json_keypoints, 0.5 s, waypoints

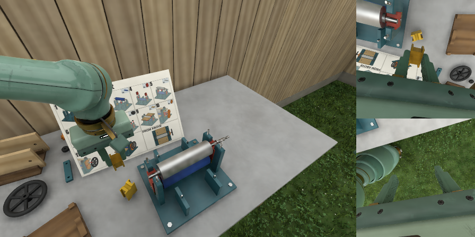R 321 -423 303, 1 1 -100, 39 -92 0, 76. L 401 125 213, 0 0 -100, -43 90 0, 25. Base. Head -6 43. Camera 154 -8 567, 73 -7 -68, -10 -100 0
{"right": {"points": [320.3, -423.7, 423.3, 302.2, -378.8, 303.5, 339.9, -466.7, 303.1]}, "left": {"points": [401.0, 125.9, 333.5, 391.7, 145.6, 213.4, 411.0, 105.3, 213.6]}, "base": [0.0, 0.0, 0.000], "head": [-0.097, 0.752]}

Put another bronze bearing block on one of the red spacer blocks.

{"right": {"points": [319.9, -423.7, 423.4, 301.8, -378.8, 303.6, 339.5, -466.7, 303.2]}, "left": {"points": [391.5, 47.0, 339.9, 383.6, 63.8, 219.8, 400.1, 29.3, 220.0]}}
